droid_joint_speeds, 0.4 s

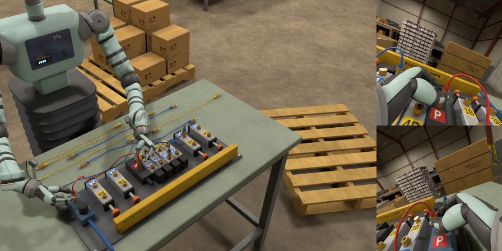R joints 23 17 9 74 87 -52 26, 593 -225 88, 29 89 -36, 95 -30 2, 4, tips 15 27 104, 13 49 106, 6 38 53. L joints 29 15 -27 77 14 -22 98, 605 46 87, 42 -84 -35, -90 -43 -5, 3, tips 16 -27 104, 13 -49 106, 5 -38 52. Torso joints 351. Base. Camera 1430 -464 1036, -58 52 -63, 66 75 2

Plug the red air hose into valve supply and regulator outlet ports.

[-0.01, 0.03, -0.03, 0.09, -0.08, -0.02, 0.13, 0.89, -0.003, -0.013, 0.001, -0.002, 0.014, 0.001, 0.000, 0.000, 0.000, 0.01, 0.04, -0.02, 0.09, 0.03, -0.12, 0.08, 0.89, 0.001, 0.016, 0.001, 0.000, -0.016, 0.001, 0.000, 0.000, 0.000, 0.000, 0.000, 0.000, 0.000]
